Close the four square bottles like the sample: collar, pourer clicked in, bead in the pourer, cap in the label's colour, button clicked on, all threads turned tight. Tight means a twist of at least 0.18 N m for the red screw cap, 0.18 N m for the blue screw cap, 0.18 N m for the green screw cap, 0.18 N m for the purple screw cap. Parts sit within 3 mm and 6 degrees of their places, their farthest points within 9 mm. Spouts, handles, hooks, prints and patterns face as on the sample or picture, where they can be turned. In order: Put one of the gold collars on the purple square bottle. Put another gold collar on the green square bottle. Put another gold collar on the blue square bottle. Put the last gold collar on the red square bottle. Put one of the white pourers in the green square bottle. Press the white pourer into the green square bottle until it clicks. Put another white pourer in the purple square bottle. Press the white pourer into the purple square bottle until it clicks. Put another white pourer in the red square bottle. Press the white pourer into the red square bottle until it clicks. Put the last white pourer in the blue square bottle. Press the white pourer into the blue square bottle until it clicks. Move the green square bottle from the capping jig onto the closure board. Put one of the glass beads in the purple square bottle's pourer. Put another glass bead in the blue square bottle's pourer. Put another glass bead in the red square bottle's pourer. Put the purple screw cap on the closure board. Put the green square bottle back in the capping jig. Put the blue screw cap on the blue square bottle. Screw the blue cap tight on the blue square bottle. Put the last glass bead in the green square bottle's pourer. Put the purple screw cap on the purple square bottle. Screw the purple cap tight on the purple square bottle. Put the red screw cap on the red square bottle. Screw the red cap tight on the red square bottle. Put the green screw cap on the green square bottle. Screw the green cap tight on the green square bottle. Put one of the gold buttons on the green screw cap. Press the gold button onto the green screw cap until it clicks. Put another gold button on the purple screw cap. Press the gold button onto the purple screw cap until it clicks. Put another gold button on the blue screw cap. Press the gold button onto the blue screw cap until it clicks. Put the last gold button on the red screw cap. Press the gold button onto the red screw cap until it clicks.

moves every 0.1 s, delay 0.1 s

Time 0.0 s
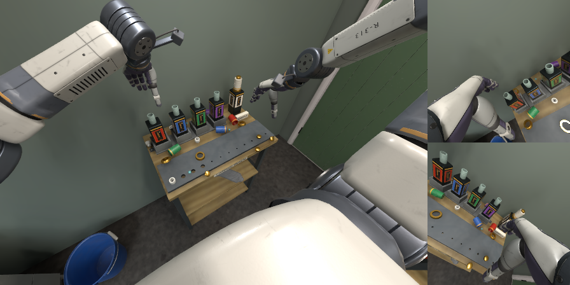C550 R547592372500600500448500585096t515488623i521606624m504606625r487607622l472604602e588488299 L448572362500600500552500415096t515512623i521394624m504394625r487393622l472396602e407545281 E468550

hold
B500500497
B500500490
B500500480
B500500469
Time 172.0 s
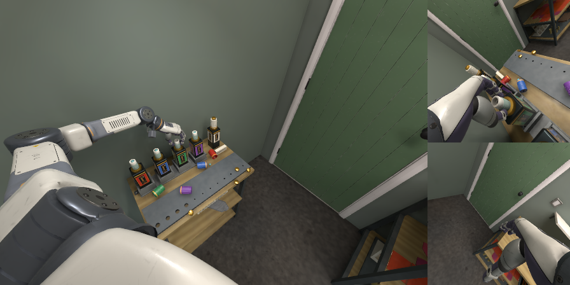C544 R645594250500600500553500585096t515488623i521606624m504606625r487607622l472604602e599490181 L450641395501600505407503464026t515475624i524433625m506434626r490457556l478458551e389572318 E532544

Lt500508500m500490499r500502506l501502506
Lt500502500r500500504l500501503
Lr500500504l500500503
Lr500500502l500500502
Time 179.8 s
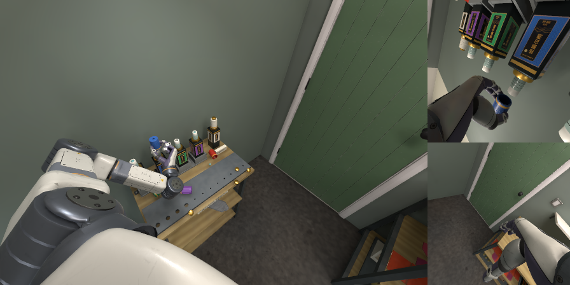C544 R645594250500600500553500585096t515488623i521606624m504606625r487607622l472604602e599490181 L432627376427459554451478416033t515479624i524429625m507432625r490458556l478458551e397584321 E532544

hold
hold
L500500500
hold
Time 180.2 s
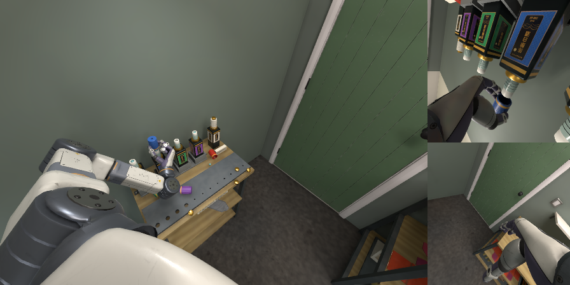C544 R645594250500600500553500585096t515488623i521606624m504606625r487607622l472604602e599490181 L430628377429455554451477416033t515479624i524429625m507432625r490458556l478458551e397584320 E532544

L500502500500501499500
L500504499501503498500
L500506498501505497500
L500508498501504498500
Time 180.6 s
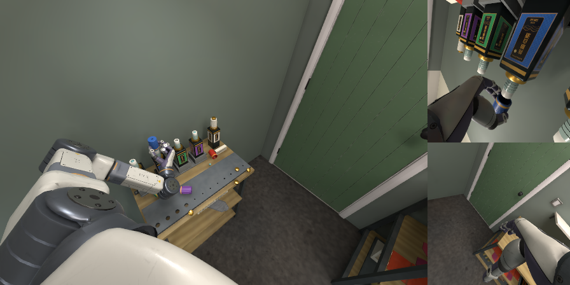C544 R645594250500600500553500585096t515488623i521606624m504606625r487607622l472604602e599490181 L430629377429456555449478417033t515479624i524429625m507432625r490458556l478458551e397584320 E532544

L500508499501502499500
L501508500
L501509500
L500512500
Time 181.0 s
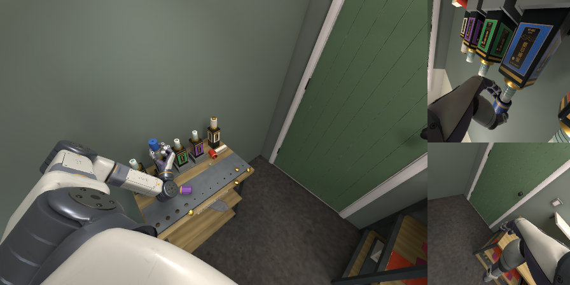C544 R645594250500600500553500585096t515488623i521606624m504606625r487607622l472604602e599490181 L430632377430457557445480419033t515479624i524429625m507432625r490458556l478458551e397586320 E532544

L500514500
L500515500
L500514500
L500512500
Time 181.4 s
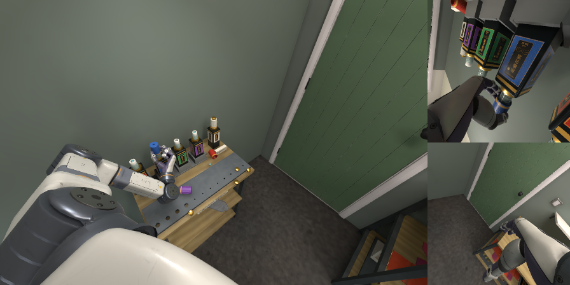C544 R645594250500600500553500585096t515488623i521606624m504606625r487607622l472604602e599490181 L430638377430457557446480419033t515479624i524429625m507432625r490458556l478458551e399590320 E532544

L500509500
L500506500
L500503500
L500502500
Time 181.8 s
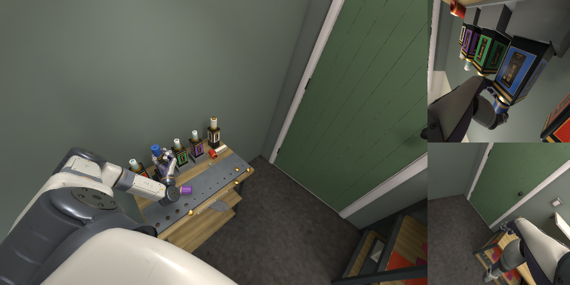C544 R645594250500600500553500585096t515488623i521606624m504606625r487607622l472604602e599490181 L430641377430457557446480419033t515479624i524429625m507432625r490458556l478458551e401592319 E532544

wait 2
Lt502483496i499508498m499508497
Lt501494499i500503499m500503499
Lt500501500i500499500m500499500
Lt500503500i500497500m500497500
Lt500504500i500495500m500495500
Lt501510500i500489500m500485500r500500503l500502504
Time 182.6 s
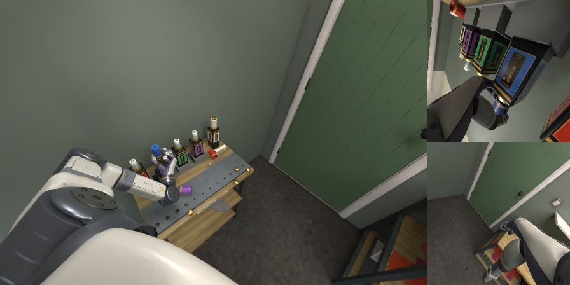C544 R645594250500600500553500585096t515488623i521606624m504606625r487607622l472604602e599490181 L430642377430457557446480418038t514482624i524427625m506431625r490458556l478458551e401593320 E532544

Lt501507500i500491500m500488500r500501504l500501503
Lt501503500i500495500r500500505l501502506
Lr500500504
Lr500500503l500500503
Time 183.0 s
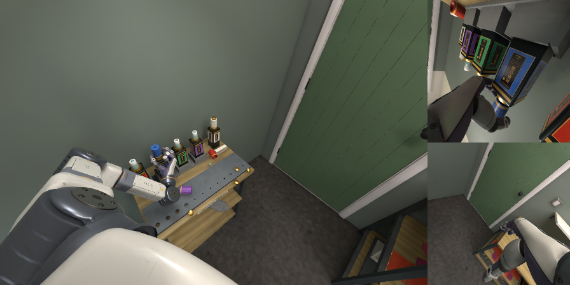C544 R645594250500600500553500585096t515488623i521606624m504606625r487607622l472604602e599490181 L430642377430457557445480419057t515490624i524417625m506418625r490458560l478460555e401593320 E532544

L500499500499499498500r500500502l500500502
L501496501493493489500r500500502
L502492502485487478500
L503488502481482469500r500501501l501500501
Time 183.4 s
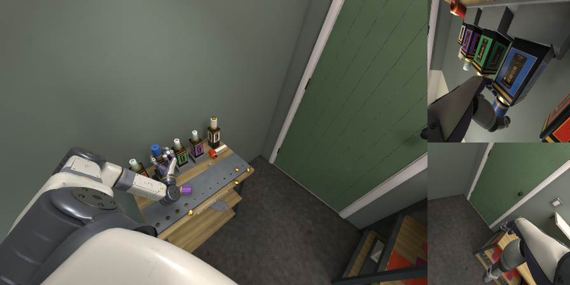C544 R645594250500600500553500585096t515488623i521606624m504606625r487607622l472604602e599490181 L430642377426464556447480417057t515489624i524417625m506417625r490458564l478461559e400592320 E532544

L502486503480479464500r500501501e490472506
L501487504481477463500
L499488505483476463500r500501501
L498489505485474461500
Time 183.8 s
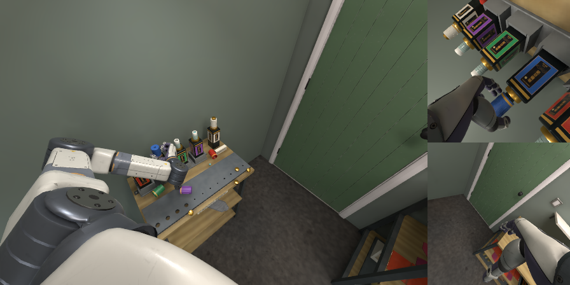C544 R645594250500600500553500585096t515488623i521606624m504606625r487607622l472604602e599490181 L429639378408517534462478410057t515489624i524417625m506417625r490459565l479461559e396582322 E532544

L496489505488472460500
L494490504490469459500
L493491504493466458500
L492491503497463459500
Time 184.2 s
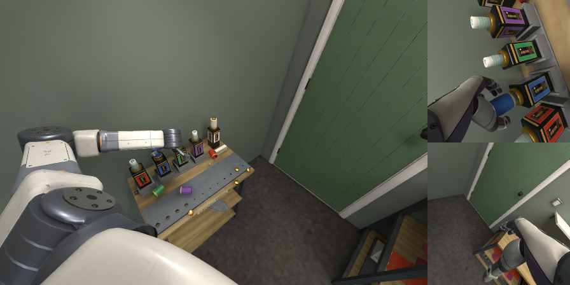C544 R645594250500600500553500585096t515488623i521606624m504606625r487607622l472604602e599490181 L429636378428569493487476404057t515489624i524417625m506417625r490460566l479461559e391570320 E532544

L492493501500460461500
L491494500504457465500
L492496499506454471500
L494498497506452480500
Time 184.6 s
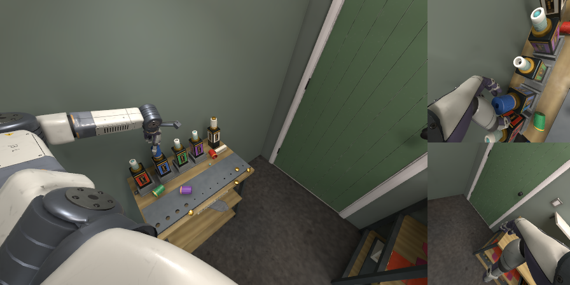C544 R645594250500600500553500585096t515488623i521606624m504606625r487607622l472604602e599490181 L428634378487594468527473408057t515489624i524417625m506417625r490460566l479461559e384557314 E532544

L497499497504452489500
L498500497501452494500
L499501498499453497500
L499501498499453498500
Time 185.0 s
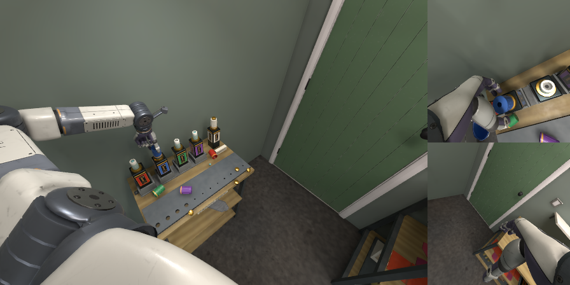C544 R645594250500600500553500585096t515488623i521606624m504606625r487607622l472604602e599490181 L428633378526595481575468442057t515489624i524417625m506417625r490460566l479461559e383552312 E532544

L499500497499454498500
L499500497499455498500
L501500497500457498500
L501501497500462498500
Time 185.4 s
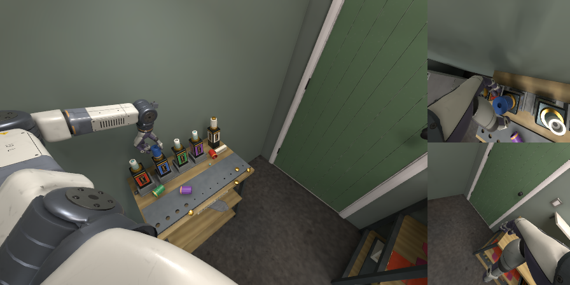C544 R645594250500600500553500585096t515488623i521606624m504606625r487607622l472604602e599490181 L428633377536593500593464501057t515489624i524417625m506417625r490460566l479461559e385557314 E532544

L501501498500469498500
L500500499500481499500
hold
L500500500500499500500
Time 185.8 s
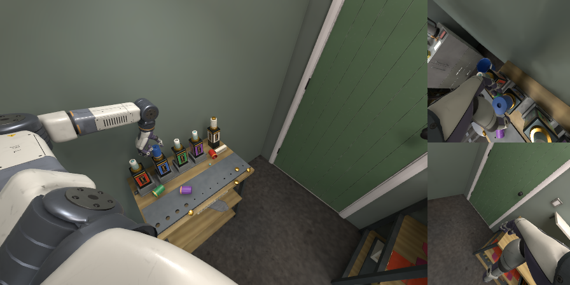C544 R645594250500600500553500585096t515488623i521606624m504606625r487607622l472604602e599490181 L428634377534593516583462540057t515489624i524417625m506417625r490460566l479461559e386560315 E532544

hold
hold
L500500500500501500500t500495500i500505500m500505500
L500500500500502500500
Lt500495500i500505500m500505500
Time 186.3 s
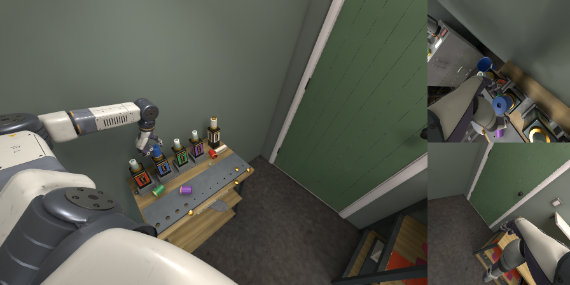C544 R645594250500600500553500585096t515488623i521606624m504606625r487607622l472604602e599490181 L428633377534593516583462541052t515487624i524420625m506420625r490460566l479461559e386560316 E532544

L500500500500502500500t500496500i500505500m500505500
L500500500500502500500t499496500i500505500m500505500
L500500500500502500500t499496500i500505500m500505500
Lt500496500i500505500m500505500
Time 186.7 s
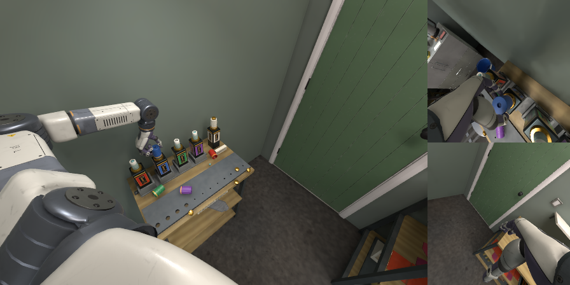C544 R645594250500600500553500585096t515488623i521606624m504606625r487607622l472604602e599490181 L428633377534593515584462538040t515482624i524426625m506426625r490460566l479461559e386560316 E532544

L500500500500502500500t500501500i500501500m500505500
Lt500499500i499501500m500501500
L500500501500504500500t501488498i499506499m500505498r500500499l500500499
L500500502500516500500t501476494i499512497m500509496r500500497l500500497
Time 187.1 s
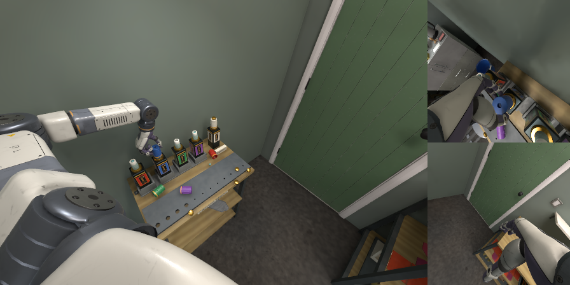C544 R645594250500600500553500585096t515488623i521606624m504606625r487607622l472604602e599490181 L428633377535593515585462536038t515482625i524427626m506429626r490460566l479461559e386559315 E532544

L499500502500531500500m500510496
L499500503500544500500t501478494i499512497m500512496r500500497l501500497
L500500504500552500500t502478495r500500497
L500500505501557499500m499512496r500500497l501499498
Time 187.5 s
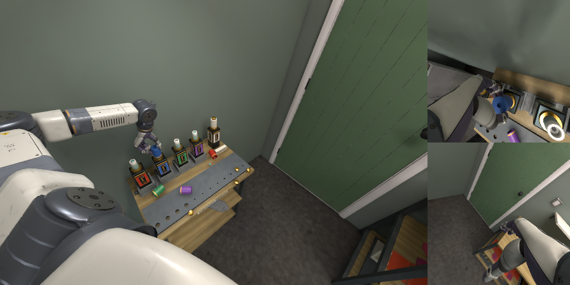C544 R645594250500600500553500585096t515488623i521606624m504606625r487607622l472604602e599490181 L428634377537593496593463493035t515479624i524429625m507429625r490460562l479461556e385557314 E532544

L501500504501558499500r500500497l500500498
L502500503500559500500
L503500503500559500500t502476494i498512497m500512496r500499497l500500498
L503500503500558500500
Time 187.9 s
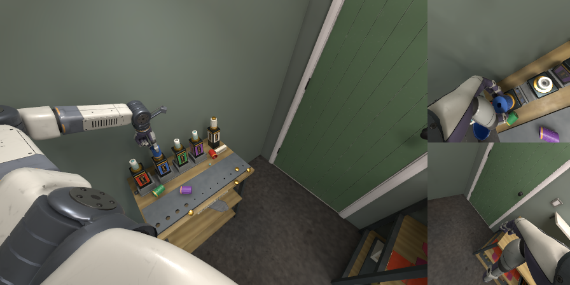C544 R645594250500600500553500585096t515488623i521606624m504606625r487607622l472604602e599490181 L428634378523593470557463427035t515479624i524429625m506429625r490460559l479461554e383551311 E532544

L503500502500558500500
L504500501500558500500r499499499l500499499
L504500500499558499500
L504500500499558500500
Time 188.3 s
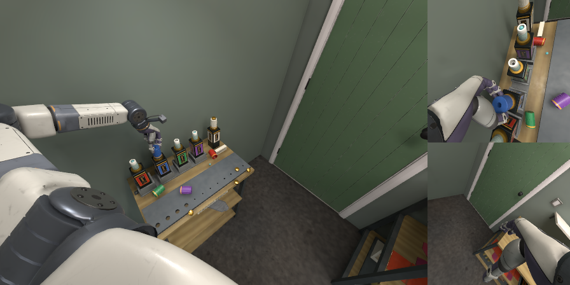C544 R645594250500600500553500585096t515488623i521606624m504606625r487607622l472604602e599490181 L428634378493593463485463409035t515479624i524429625m506429625r490459557l479460552e382549311 E532544

L504500499500558500500r500499499l500499499
L503500498500558500500
L503500497500559500500
L502500496500559500500
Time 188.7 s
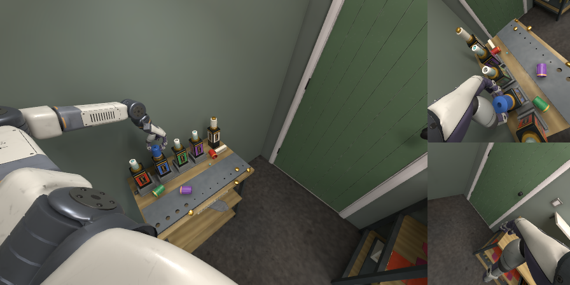C544 R645594250500600500553500585096t515488623i521606624m504606625r487607622l472604602e599490181 L429634378469593480422463449035t515479624i524429625m506429625r490458556l478458551e383553312 E532544

L501500496499559500500t501475493i499513497m500513495r500499500
L500500496499559501500t501474493i499514497
L500500496500559501500t502472492m500514495
L499500496500558501500t502471491i498515496m499515494e506510508
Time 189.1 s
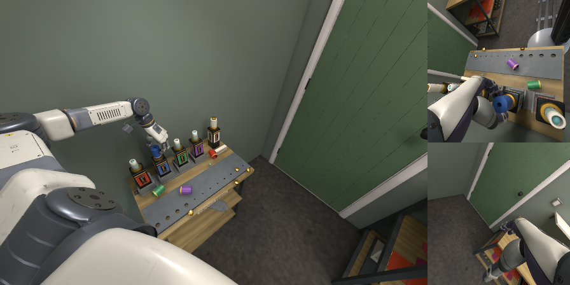C544 R645594250500600500553500585096t515488623i521606624m504606625r487607622l472604602e599490181 L429634378464593509410463524035t515479624i525429625m506429625r490457556l478458551e385559315 E532544

L498500497500559500500
L497500498500559500500
L496500498500558501500
L497500498501558501500
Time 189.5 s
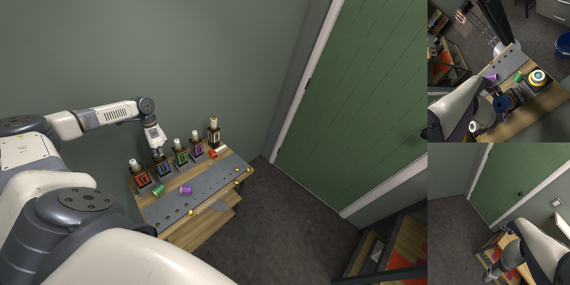C544 R645594250500600500553500585096t515488623i521606624m504606625r487607622l472604602e599490181 L429634377484593533457463583034t515478624i525429625m506429625r490457556l478458551e388562318 E532544

L496500499501556501500
L496500500501551501500
L497500501501541500500
L499500501501524500500
